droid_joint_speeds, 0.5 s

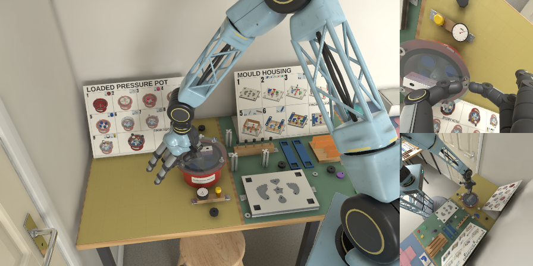R joints 32 39 26 114 -44 27 -39, 685 -144 129, 16 -8 -98, 42 91 -1, 11, tips 0 -20 158, 30 111 168, 0 14 160, -30 110 168. Torso joints 559. Camera 137 536 974, 43 -64 -64, -85 -53 -4

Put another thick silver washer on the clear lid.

[-0.02, 0.02, -0.03, 0.00, -0.02, -0.03, 0.02, 1.00, 0.000, 0.000, 0.000, 0.000, 0.000, 0.000, 0.000, 0.002, 0.001, 0.000, 0.000, 0.000, 0.000]
